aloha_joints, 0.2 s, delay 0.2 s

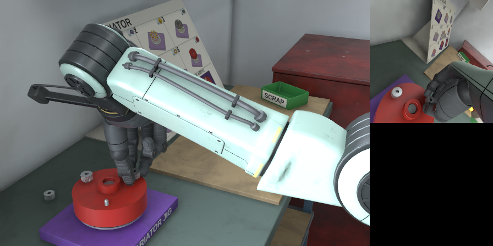R joints -8 18 92 -38 -103 75, 614 -51 892, 0 0 -100, 21 -98 0, 11, tips 20 42 148, 31 72 150, 8 73 150, -13 48 79. Torso joints 706. Camera 238 451 1278, 44 -79 -43, -88 -48 0
[-0.133, 0.306, 1.602, -0.663, -1.793, 1.302, 0.10, 0.020, 0.042, 0.148, 0.031, 0.072, 0.150, 0.008, 0.073, 0.150, -0.013, 0.048, 0.079, 0.706]

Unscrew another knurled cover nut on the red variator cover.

[-0.043, 0.156, 1.812, -0.449, -1.496, 0.736, 0.00, 0.021, 0.060, 0.143, 0.029, 0.061, 0.147, 0.007, 0.062, 0.145, -0.013, 0.048, 0.073, 0.706]
